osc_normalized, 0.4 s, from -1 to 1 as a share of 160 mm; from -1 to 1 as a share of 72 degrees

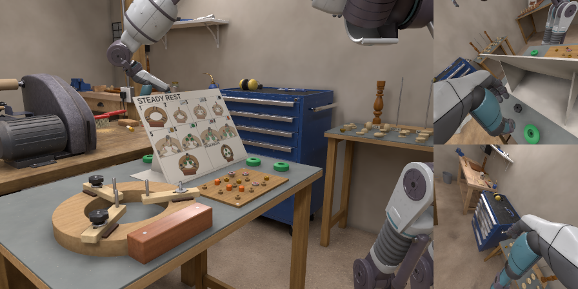R 599 54 574, 0 0 -100, 100 0 0, 119, tips 21 -14 152, 30 130 154, 6 130 155. L 372 819 177, 1 0 -100, -34 94 0, 54, tips 21 -21 153, 33 -95 155, 9 -95 155. Base. Camera -887 663 373, 97 -5 -24, -5 -100 0

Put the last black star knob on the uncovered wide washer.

[0.000, 0.000, 0.000, 0.000, 0.000, 0.000, -1.00, 0.000, 0.000, 0.000, 0.000, 0.000, 0.000, 0.000, 0.000, 0.000, 0.100, -0.231, -0.457, -0.003, 0.001, 0.006, 0.09, 0.000, 0.000, 0.000, 0.000, 0.000, 0.000, 0.000, 0.000, 0.000, 0.000, 0.000, 0.000]
